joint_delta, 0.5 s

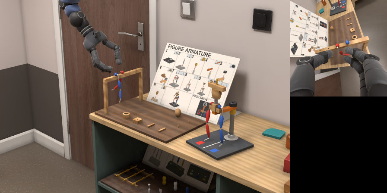R joints 96 14 -138 100 -84 -13 24, 722 -297 214, 13 -66 -74, -87 28 -40, 35, tips 0 -29 176, 15 28 178, -15 28 178. Torso joints 916. Base. Camera -821 -1634 825, 75 56 -35, 60 -80 -1

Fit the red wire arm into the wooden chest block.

R471450455448536507510501t500500500i500500500m500500500 T504
